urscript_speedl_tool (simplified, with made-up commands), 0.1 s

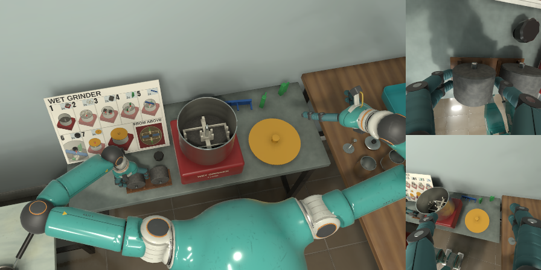R 372 905 570, -35 65 68, 90 2 44, 126, tips 0 -75 146, 12 74 147, -12 74 147. L -245 1355 513, 17 98 3, 96 -17 21, 71, tips 0 45 146, 12 -42 147, -12 -43 147. Base. Camera 1402, 1 89 46, 100 -1 0

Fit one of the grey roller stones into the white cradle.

right: speedl(in_tool([0.000, 0.000, 0.000, 0.00, 0.00, 0.00]), a=5)
right: rq_move(0)
right: set_thumb([0.000, 0.000, 0.000])
right: set_index([0.000, 0.000, 0.000])
right: set_middle([0.000, 0.000, 0.000])
left: speedl(in_tool([0.000, 0.000, 0.000, 0.00, 0.00, 0.00]), a=5)
left: rq_move(122)
left: set_thumb([0.000, -0.010, 0.000])
left: set_index([0.000, 0.030, 0.005])
left: set_middle([0.000, 0.000, 0.000])
set_base([0.000, 0.000, 0.00])
